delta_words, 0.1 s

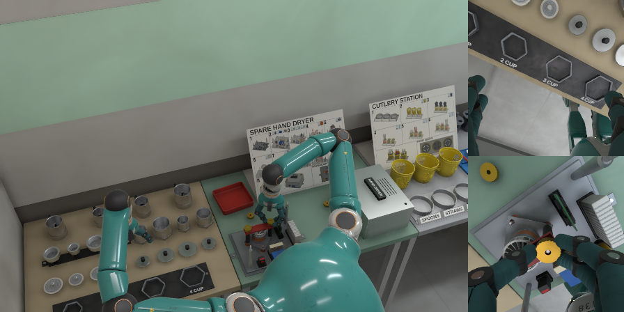R 118 1369 1147, 1 100 1, 98 0 -20, 18, tips 0 -18 146, 12 17 147, -12 18 147. L -339 1261 929, 0 100 0, 74 0 68, 126, tips 0 75 145, 12 -74 147, -12 -74 147. Base. Camera 2346, -1 68 74, 100 1 0

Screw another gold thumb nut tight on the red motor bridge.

R away 1 cw 27 close 16t500511495i500489497m500489497 L right 0 B500500500
